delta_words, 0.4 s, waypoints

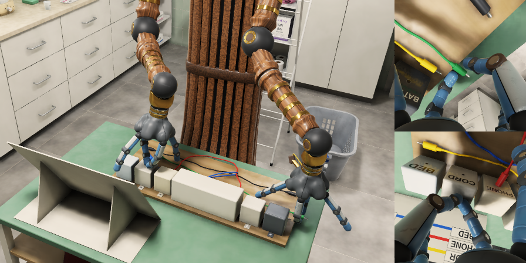R -122 898 1176, -17 98 -12, 56 0 -83, 0, tips 0 -7 179, 116 0 177, 0 7 179, -115 0 177. L 378 976 1033, 0 100 0, 47 0 88, 21, tips 0 20 179, 146 0 157, 0 -20 178, -146 0 157. Camera 1854, 3 55 84, 100 -5 0

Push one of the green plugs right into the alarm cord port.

R down 12 away 2 tipaway 0t500506497i500500500m500491495r500500500 L down 1 near 1 close 8t500496500i499500501m500504500r500500500
